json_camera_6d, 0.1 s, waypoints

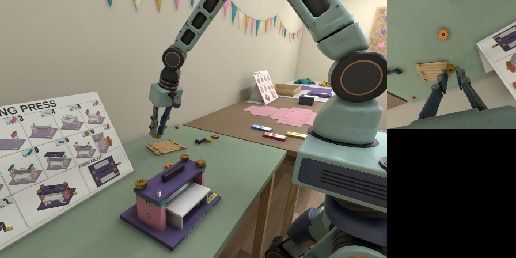R -134 5 829, -28 80 53, -70 21 -68, 24. Base. Camera 1203, 3 -94 -33
{"arm": {"position": [-0.134, 0.005, 0.829], "rotation": [0.654, 0.560, -0.509, -0.704, 0.205, -0.679], "gripper": 0.024}, "base": [0.000, 0.000, 0.000]}

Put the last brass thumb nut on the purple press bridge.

{"arm": {"position": [-0.107, 0.022, 0.704], "rotation": [0.802, 0.498, -0.329, -0.501, 0.261, -0.825], "gripper": 0.000}, "base": [0.000, -0.001, -0.001]}
